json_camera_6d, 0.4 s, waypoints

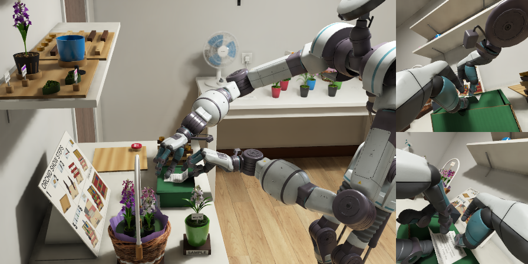R -132 154 1786, -34 94 -8, -49 -25 -84, 26, tips 21 27 153, 22 91 155, 9 55 93. L -38 151 1807, -83 52 20, 52 60 61, 7, tips 22 -38 154, 24 -76 155, 9 -54 93. Base. Camera 936, 1 -92 -39
{"right": {"position": [-0.132, 0.154, 1.786], "rotation": [0.803, 0.244, -0.544, -0.491, -0.248, -0.835], "gripper": 0.026, "thumb": [0.021, 0.027, 0.153], "index": [0.022, 0.091, 0.155], "middle": [0.009, 0.055, 0.093]}, "left": {"position": [-0.038, 0.151, 1.807], "rotation": [-0.197, -0.606, 0.771, 0.519, 0.603, 0.607], "gripper": 0.007, "thumb": [0.022, -0.038, 0.154], "index": [0.024, -0.076, 0.155], "middle": [0.009, -0.054, 0.093]}, "base": [0.000, 0.000, 0.000]}

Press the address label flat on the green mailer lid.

{"right": {"position": [-0.132, 0.163, 1.790], "rotation": [0.801, 0.241, -0.547, -0.495, -0.246, -0.833], "gripper": 0.048, "thumb": [0.024, 0.004, 0.154], "index": [0.021, 0.090, 0.155], "middle": [0.009, 0.055, 0.093]}, "left": {"position": [-0.039, 0.152, 1.807], "rotation": [-0.198, -0.606, 0.771, 0.519, 0.602, 0.606], "gripper": 0.006, "thumb": [0.022, -0.039, 0.154], "index": [0.024, -0.075, 0.155], "middle": [0.009, -0.054, 0.092]}, "base": [0.000, 0.000, 0.000]}
